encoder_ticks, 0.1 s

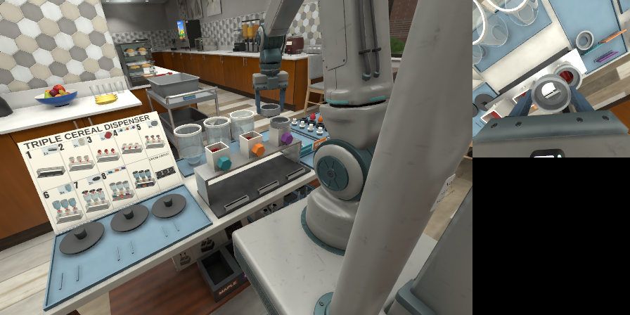R joints 0 11 -16 113 3 57 5, 466 -100 261, 0 0 -100, -37 -93 0, 72. Torso joints 526. Base. Camera -144 337 502, 78 -37 -50, -46 -88 -7
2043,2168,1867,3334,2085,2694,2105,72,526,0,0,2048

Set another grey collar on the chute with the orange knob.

1987,2138,1899,3381,2077,2674,2183,64,526,0,0,2048
